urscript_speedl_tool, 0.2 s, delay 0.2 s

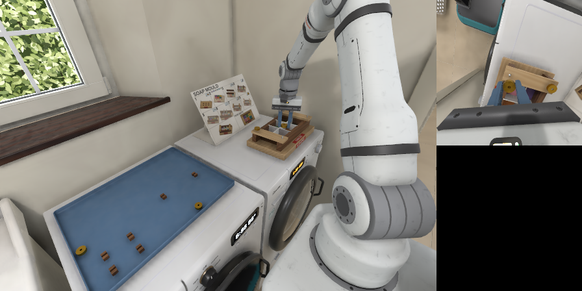R 257 410 771, 0 100 -1, -94 1 34, 26. Base. Camera 1424, -4 54 84, 100 7 0

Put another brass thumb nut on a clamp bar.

speedl(in_tool([0.005, 0.001, 0.001, 0.00, 0.00, 0.00]), a=5)
rq_move(255)
set_base([0.000, 0.000, 0.00])
